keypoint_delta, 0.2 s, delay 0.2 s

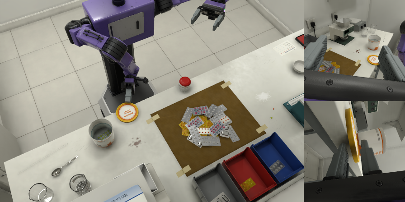R -123 1178 687, -4 -1 -100, 0 -100 1, 25. L 230 807 871, -52 7 -85, -84 14 53, 94. Camera 1181, 0 86 51, 100 0 0

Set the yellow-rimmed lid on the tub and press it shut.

R500500500500494500500506500 L500500500
